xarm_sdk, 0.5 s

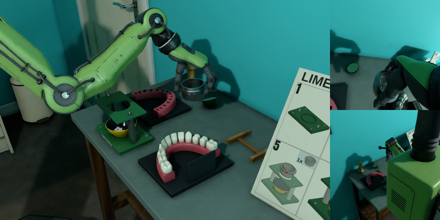R 582 -371 133, 0 -1 -100, 76 -65 1, 68, tips 15 -5 125, 21 78 125, 4 80 125, -12 76 121. Base. Camera 24 -1061 589, 47 72 -51, 81 -58 -7
arm.set_servo_cartesian([582.4, -370.7, 133.1, 179.4, 0.3, 49.1])
arm.set_gripper_position(606)
arm.move_thumb(15.3, -4.6, 124.9)
arm.move_index(21.3, 78.1, 124.9)
arm.move_middle(3.6, 79.6, 125.3)
arm.move_ring(-12.3, 76.2, 121.3)
base.move(0.0, 0.0, 0.0)

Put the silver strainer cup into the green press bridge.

arm.set_servo_cartesian([477.4, -308.6, 154.5, 179.8, 0.5, 51.9])
arm.set_gripper_position(478)
arm.move_thumb(13.9, 12.8, 127.1)
arm.move_index(20.3, 69.0, 123.9)
arm.move_middle(3.9, 72.2, 124.2)
arm.move_ring(-11.8, 73.1, 120.7)
